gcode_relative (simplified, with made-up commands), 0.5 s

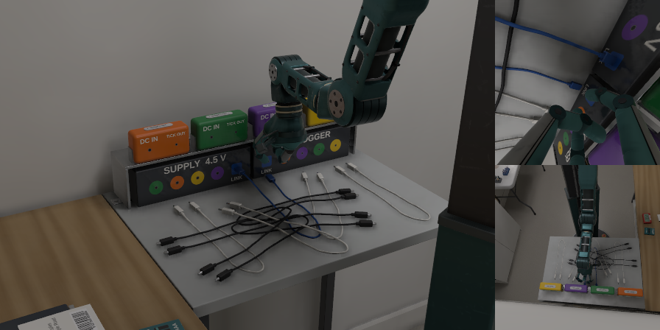R 465 -178 883, 41 -22 -88, 77 -43 47, 34, tips 0 29 106, 20 12 152, -20 12 152. Base. Camera -411 1004 1563, 57 -70 -43, -77 -63 0

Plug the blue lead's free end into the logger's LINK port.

G91 G1 X-0.3 Y0.0 Z-36.9 A0.0 B0.1 C-1.0 S33.8
